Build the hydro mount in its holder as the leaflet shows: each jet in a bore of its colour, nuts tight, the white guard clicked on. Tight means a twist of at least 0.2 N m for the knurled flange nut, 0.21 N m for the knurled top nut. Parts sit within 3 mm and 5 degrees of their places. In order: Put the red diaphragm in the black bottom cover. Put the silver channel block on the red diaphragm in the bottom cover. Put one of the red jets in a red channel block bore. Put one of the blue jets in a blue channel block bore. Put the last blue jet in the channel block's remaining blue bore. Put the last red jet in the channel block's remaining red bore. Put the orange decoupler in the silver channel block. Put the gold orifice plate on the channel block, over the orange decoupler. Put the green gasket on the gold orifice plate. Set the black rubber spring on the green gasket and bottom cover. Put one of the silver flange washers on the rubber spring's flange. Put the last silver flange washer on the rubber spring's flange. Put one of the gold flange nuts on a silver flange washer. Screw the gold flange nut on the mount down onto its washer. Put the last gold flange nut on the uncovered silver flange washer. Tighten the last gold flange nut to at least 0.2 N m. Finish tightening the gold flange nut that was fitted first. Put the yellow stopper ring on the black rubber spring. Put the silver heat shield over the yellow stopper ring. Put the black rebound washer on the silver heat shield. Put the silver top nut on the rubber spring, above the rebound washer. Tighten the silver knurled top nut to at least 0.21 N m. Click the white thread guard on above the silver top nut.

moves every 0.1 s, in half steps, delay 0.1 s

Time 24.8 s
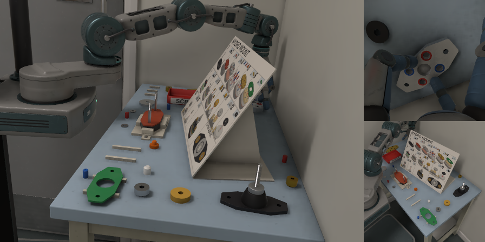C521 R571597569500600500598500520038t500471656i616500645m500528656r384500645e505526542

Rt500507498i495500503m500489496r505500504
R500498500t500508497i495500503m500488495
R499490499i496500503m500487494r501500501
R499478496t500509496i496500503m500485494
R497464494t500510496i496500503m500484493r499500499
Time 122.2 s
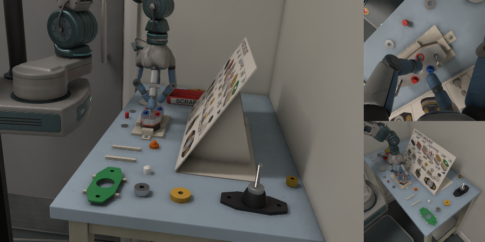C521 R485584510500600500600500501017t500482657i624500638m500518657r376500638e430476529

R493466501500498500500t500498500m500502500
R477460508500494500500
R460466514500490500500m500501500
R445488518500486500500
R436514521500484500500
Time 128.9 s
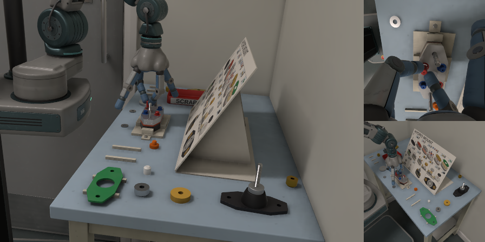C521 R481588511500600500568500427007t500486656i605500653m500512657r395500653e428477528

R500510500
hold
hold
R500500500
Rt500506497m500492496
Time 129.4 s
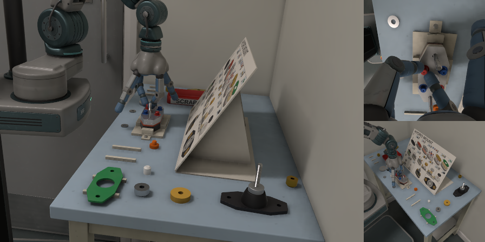C521 R481589511500600500568500427007t500486656i605500653m500512657r395500653e428477528

Rt500502499m500497499
R500498500t500499500m500501500
Rt500497500m500503500
Rt500497500
hold
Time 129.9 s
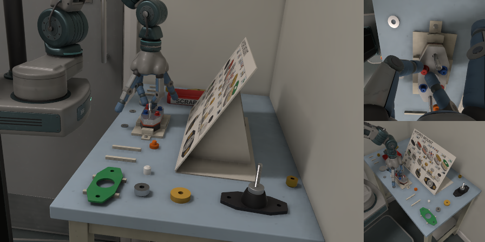C521 R481589511500600500568500427012t500483657i605500653m500515657r395500653e428477528

Ri506500496m500502500r494500496
Ri510500493m500503500r490500493
Ri514500490r486500490
Rt500499501i513500490r487500490
Ri509500492r491500492
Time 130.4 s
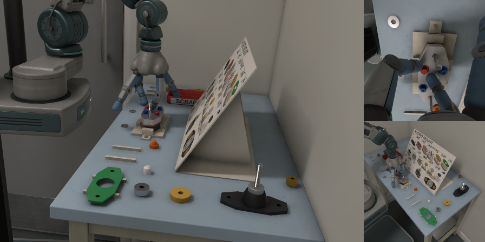C521 R481589511500600500568500427016t500482657i616500645m500518657r384500645e428477528

Ri506500495r494500495
R501490499
R500470497
R503452480500496500500t500499500i501500499m500502501r499500499
R508444456500490500500
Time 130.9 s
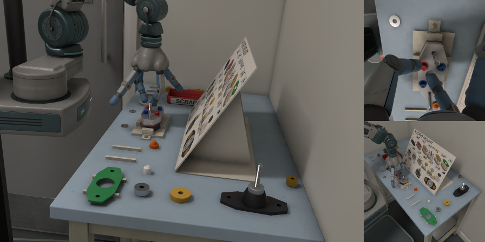C521 R481583510501600500569500428018t500481658i623500639m500518657r377500639e425476529

R515450429500482503500e504502487
R518464407500478503500m500501500
R518486396500474500500
R521510393500474500500
R521532401499476501500
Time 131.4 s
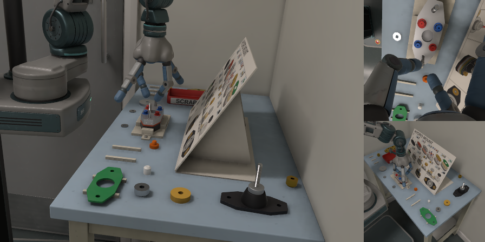C521 R486577486500600501582500443020t500480658i624500639m500520658r376500639e433478522

R517550411499480501500
R514554425499484499500
R511546442499486499500
R506530463
R503514486499496499500
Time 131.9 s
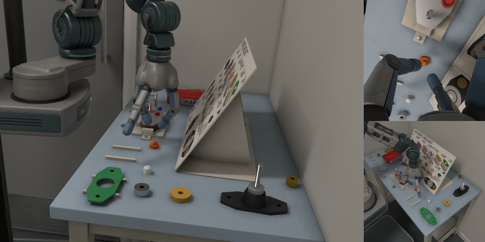C521 R489588469500600501590501456021t500480658i624500639m500520658r376500639e446483510

hold
hold
hold
hold
R500512500
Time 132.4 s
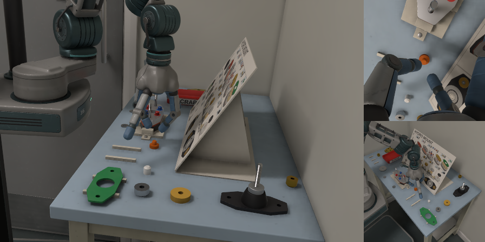C521 R489588468500600500590500456021t500480658i624500639m500520658r376500639e446483509

R500526500
R500538500e511514486
R500542500e509518486
R500536500
R500526500
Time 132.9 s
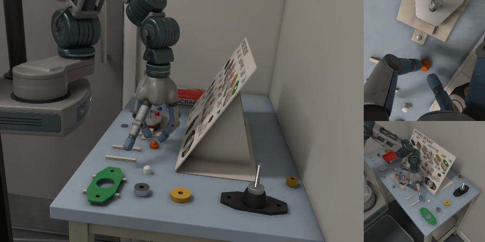C521 R489597468500600500590500456021t500480658i624500639m500520658r376500639e449486506

hold
R500504500
hold
Rt500505500m500495500
hold
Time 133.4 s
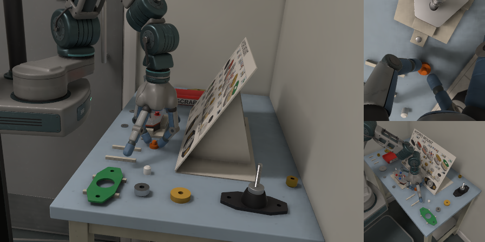C521 R489599468500600500590500456019t500481658i624500639m500519658r376500639e449487506

Rt500506500m500495500
Rt500506500m500495500
Rt500506500m500495500
Rt500502499m500498499
Rt500505497i499500501m500493496r501500501
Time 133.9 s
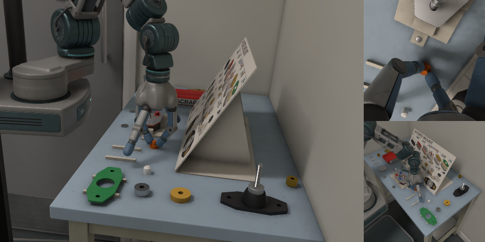C521 R489599468500600500590500456009t500487659i624500639m500515659r376500639e449487506

Rt500508495i496500504m500488493r504500504
Rt500509495i493500506m500486492r507500506
Ri493500506r507500506
Rt500509495i493500506m500486493r507500506
Ri493500505r507500505
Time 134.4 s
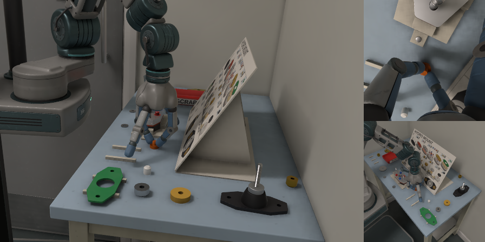C521 R489599468500600500590500456007t500488657i616500645m500514657r384500645e449487506

Ri494500504r506500504
Ri495500504r505500504
Ri493500504r507500504
R500498500
R500486500
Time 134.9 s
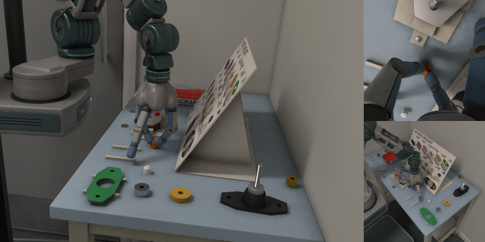C521 R489599468500600500590500456007t500488657i606500652m500514658r394500652e449487506

R499470504t500508496i495500503r505500503
R498454518500496500500i494500503r506500503
R497444534499490501500
R492434552499484501500
R491428565501480501500i497500501r503500501
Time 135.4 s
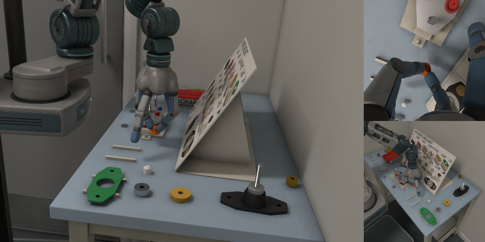C521 R488586475500600499592499462007t500488657i599500655m500514658r401500655e442481514

R489430575501478501500
R491440582501476501500
R489464592501474501500
R488490593501474501500
R489506580500478500500
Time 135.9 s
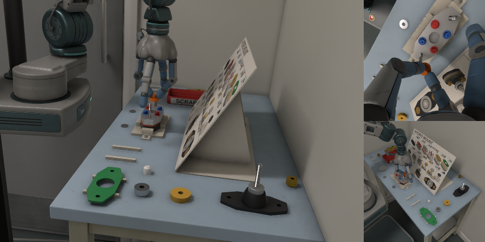C521 R485574497500600500599500483007t500488657i597500656m500514658r403500656e428477526

R494512559500482500500
R495508532
R500504511503496500500
hold
R500500497
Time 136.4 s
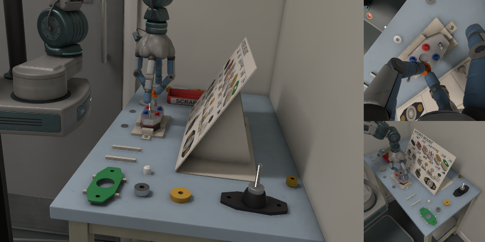C521 R484576505500600500600500492007t500488657i597500656m500514658r403500656e425477529

hold
hold
R500520500
R500540500
R500548500
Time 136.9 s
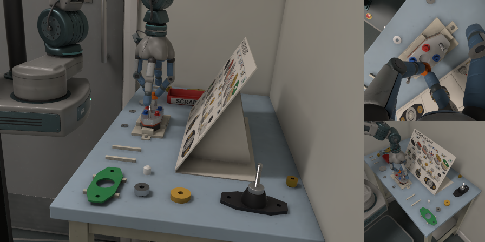C521 R484580505500600500600500491007t500488657i597500656m500514658r403500656e427477528

R500542500
R500530500
R500520500e507510493
R500518500
R499516499
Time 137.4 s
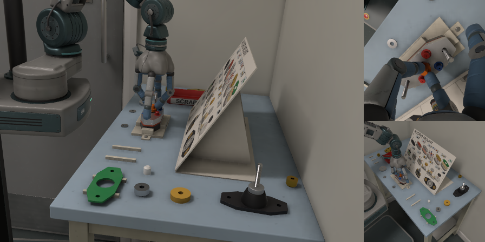C521 R484588505500600500600500491007t500488657i597500656m500514658r403500656e431479526

R500510500
hold
hold
Rt500504498m500492496
Rt500499500m500499500
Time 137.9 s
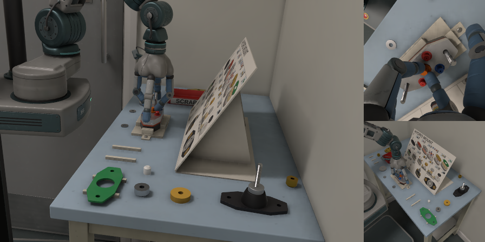C521 R484589505500600500600500491007t500488657i597500656m500514658r403500656e432479525

Rt500498500m500502500
Rt500496500m500505500
Rt500496500
Rt500497500
Rm500503500
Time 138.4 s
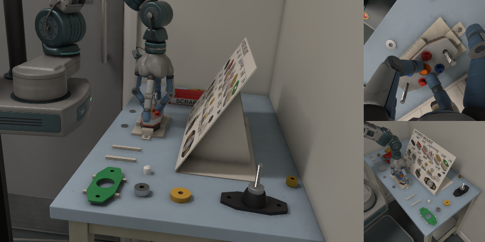C521 R484589505500600500600500491015t500484657i597500656m500518657r403500656e432479526

Rt500499500m500501500
Rt500499500
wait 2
R501480501
R501458507500498500500t500505500i527500482m500495500r473500482
R501442527500492500500
R502440551499484501500t500505500m500495500
